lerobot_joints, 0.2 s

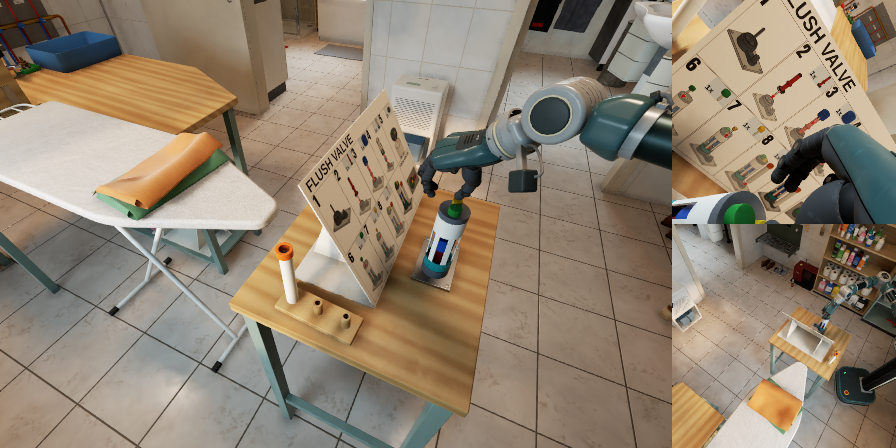R joints 115 64 -114 101 106 -47 -34, 573 -228 210, 24 -14 -96, 49 87 0, 31, tips 12 24 124, 23 70 126, 7 70 125, -10 40 66, -21 39 59. Torso joints 671. Base. Head -3 45. Camera 128 -7 576, 71 -3 -70, -5 -100 0
{"j1.pos": 114.9, "j2.pos": 63.7, "j3.pos": -113.7, "j4.pos": 100.7, "j5.pos": 105.6, "j6.pos": -47.4, "j7.pos": -33.8, "grip.pos": 32, "thumb_x.pos": 12.0, "thumb_y.pos": 24.4, "thumb_z.pos": 124.2, "index_x.pos": 23.4, "index_y.pos": 69.8, "index_z.pos": 125.8, "middle_x.pos": 6.6, "middle_y.pos": 70.0, "middle_z.pos": 125.0, "ring_x.pos": -9.8, "ring_y.pos": 39.9, "ring_z.pos": 66.3, "little_x.pos": -21.4, "little_y.pos": 39.5, "little_z.pos": 59.5, "t1.pos": 670.9, "forward.pos": 0.0, "left.pos": 0.0, "turn_left.pos": 0.0, "pan.pos": -2.9, "tilt.pos": 44.6}

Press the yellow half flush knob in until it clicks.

{"j1.pos": 114.6, "j2.pos": 64.4, "j3.pos": -112.3, "j4.pos": 100.1, "j5.pos": 108.0, "j6.pos": -48.8, "j7.pos": -36.2, "grip.pos": 54, "thumb_x.pos": 20.0, "thumb_y.pos": 11.4, "thumb_z.pos": 125.2, "index_x.pos": 23.4, "index_y.pos": 79.1, "index_z.pos": 124.8, "middle_x.pos": 6.6, "middle_y.pos": 79.2, "middle_z.pos": 124.7, "ring_x.pos": -9.8, "ring_y.pos": 39.8, "ring_z.pos": 66.3, "little_x.pos": -21.2, "little_y.pos": 39.5, "little_z.pos": 59.6, "t1.pos": 670.1, "forward.pos": 0.2, "left.pos": 0.1, "turn_left.pos": 0.1, "pan.pos": -2.7, "tilt.pos": 44.7}
